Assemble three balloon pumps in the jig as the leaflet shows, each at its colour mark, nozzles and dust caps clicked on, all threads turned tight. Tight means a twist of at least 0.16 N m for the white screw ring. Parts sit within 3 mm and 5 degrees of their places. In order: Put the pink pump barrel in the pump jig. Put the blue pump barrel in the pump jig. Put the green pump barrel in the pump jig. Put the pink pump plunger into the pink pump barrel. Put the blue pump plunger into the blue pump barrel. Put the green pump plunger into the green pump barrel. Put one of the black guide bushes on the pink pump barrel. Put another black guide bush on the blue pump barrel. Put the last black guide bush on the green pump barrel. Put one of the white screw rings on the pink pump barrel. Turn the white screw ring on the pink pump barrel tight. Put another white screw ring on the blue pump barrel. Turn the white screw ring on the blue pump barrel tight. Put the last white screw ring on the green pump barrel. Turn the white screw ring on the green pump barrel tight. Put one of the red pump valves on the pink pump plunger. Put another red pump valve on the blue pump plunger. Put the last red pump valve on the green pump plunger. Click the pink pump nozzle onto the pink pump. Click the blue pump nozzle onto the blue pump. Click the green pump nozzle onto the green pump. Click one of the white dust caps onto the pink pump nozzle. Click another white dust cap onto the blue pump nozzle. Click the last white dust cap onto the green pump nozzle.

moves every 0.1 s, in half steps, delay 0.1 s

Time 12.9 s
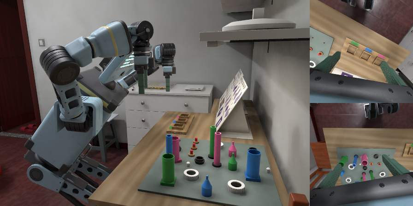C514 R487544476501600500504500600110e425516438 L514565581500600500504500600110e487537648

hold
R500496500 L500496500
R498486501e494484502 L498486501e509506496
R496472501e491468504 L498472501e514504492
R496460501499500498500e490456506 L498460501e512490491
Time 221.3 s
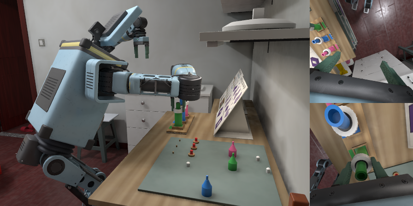C514 R527592569500600501588500453051e533545492 L474523641499600500438500578110e411503669

R500500500500604500500
R500500500500604500500
R500500500500604500500e501496502
R498500501500604500500
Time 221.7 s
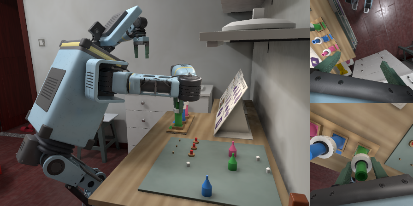C514 R527592569501600501530501404051e533546492 L474523641499600500438500579110e411503669

R498500501501604502500
R498502501501604502500
R500502500501604502500
R500500500501604502500e500498500
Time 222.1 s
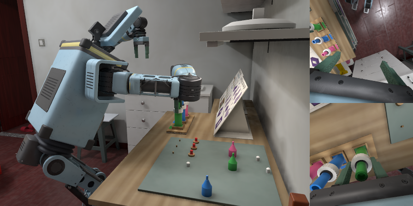C514 R527592569501600501454501411051e533546492 L474523641499600500438500578110e411503669

R498500501501604502500
R498500501500604500500
R498500501500604500500
R500502500501604502500e499500498
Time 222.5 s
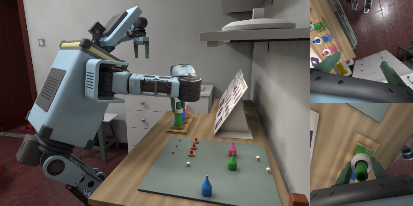C514 R527592569501600500405501470051e533547492 L474523641499600500438500578110e411503669

R500502500501604502500
R500500500501606502500
R498500501500606500500
R498502501500604500500e500502500
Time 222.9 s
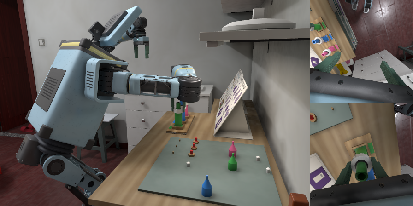C514 R527593569500600500411500546051e533547492 L474523641499600500438500579110e411503669

R501502502502602499500
R501500502503604501500
R501500502503604501500e499500498
R501502502500604500500
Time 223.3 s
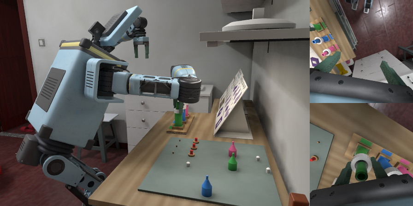C514 R527593569500600500469500595051e533548492 L474523641499600500438500578110e411503669

R500502500500604500500
R500502500502604499500e500500494
R500500500502604499500
R500500500500604500500
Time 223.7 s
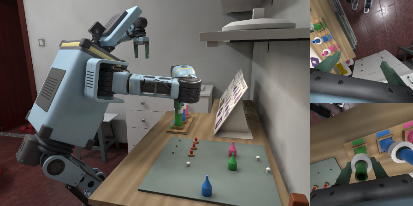C514 R527593569500600500545500589051e533548492 L474524641499600500438500578110e411503669

R501502502500604500500
R501502502502598499500
R500500500502562499500e499498498
hold
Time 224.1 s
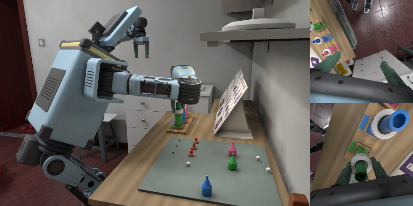C514 R527593569500600500593500537051e532549493 L474523641499600500438500578110e411503669

hold
R500500500500500500500
R500500500500500500510
hold
hold
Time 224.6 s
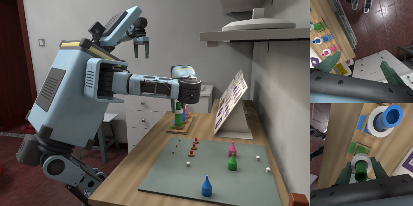C514 R527593569500600501594500534053e532549492 L474523641499600500438500579110e411503669

hold
R500500500500494500500
R500500500500458500500
R500500500500418500500
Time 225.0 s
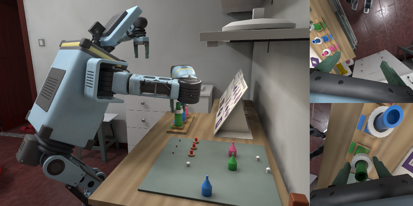C514 R527593569500600501594500535061e532549492 L474523641499600500438500578110e411503669

R500500500500400500500
R500500500500396500500e501490497
R500500500500396500500
R500498500500396500500
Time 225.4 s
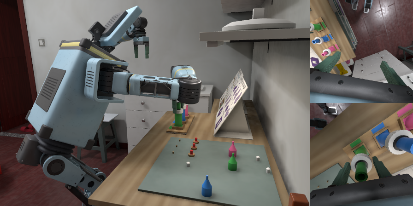C514 R527593569500600501550499586061e533548492 L474523641499600500438500578110e411503669

R500500500500396500500
R500500500500396500500
R500500500500396500500
R500500500500396500500e501492502
